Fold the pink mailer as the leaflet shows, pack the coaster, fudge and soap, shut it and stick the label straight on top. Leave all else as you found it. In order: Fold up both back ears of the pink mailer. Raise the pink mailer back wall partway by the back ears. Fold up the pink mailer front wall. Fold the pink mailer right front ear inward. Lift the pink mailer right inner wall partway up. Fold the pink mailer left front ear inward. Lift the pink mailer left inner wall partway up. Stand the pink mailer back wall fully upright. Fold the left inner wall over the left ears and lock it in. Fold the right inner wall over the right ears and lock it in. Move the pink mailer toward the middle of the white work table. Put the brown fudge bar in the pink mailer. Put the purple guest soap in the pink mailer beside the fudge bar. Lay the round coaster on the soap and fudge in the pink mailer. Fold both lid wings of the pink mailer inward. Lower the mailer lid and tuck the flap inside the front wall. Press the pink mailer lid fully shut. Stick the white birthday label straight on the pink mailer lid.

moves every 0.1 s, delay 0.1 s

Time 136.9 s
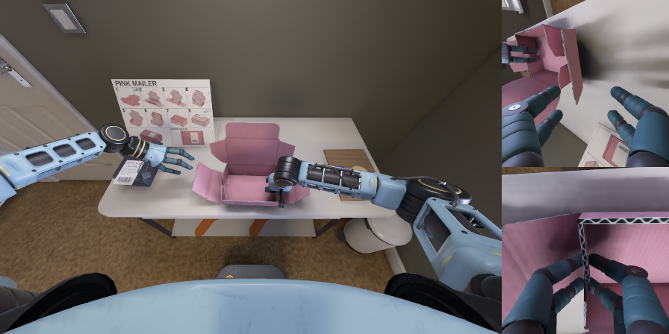C555 R527652333501596528400500503000t519495629i519510628m481506629r481492629e596586288 L438630343565575511424564514063t518540631i519460631m481460631r481540631e382559269 E500555

Rt500512493i500481490m500477485r500522487 L500540499
Ri500480490r500523487 L508537499500499501500
L519516499501499504500
L528492498501498507500
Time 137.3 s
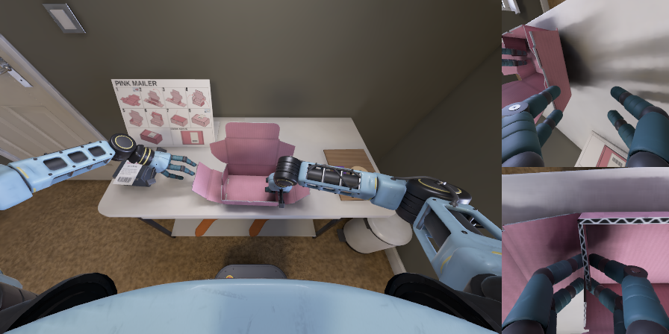C555 R527652333501596528400500503000t519497629i519510628m481506629r481493629e596586288 L438641343565575511424564513063t518540631i519460631m481460631r481540631e384563272 E500555

L535476498501498509500e501480507
L538473497500498510500e505479513
L541476497500498511500
R501504500500500500500 L543479497500498512500
